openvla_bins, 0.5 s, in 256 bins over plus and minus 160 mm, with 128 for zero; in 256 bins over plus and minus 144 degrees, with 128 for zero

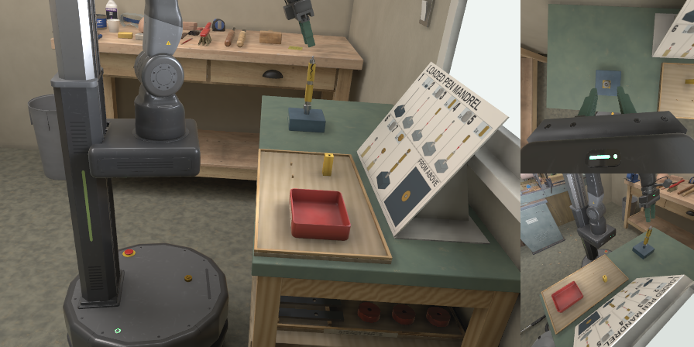R 142 -385 1348, 30 84 46, 12 44 -89, 36. Camera 1346, 6 -89 -44

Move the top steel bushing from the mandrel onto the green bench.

127 134 134 128 133 129 83
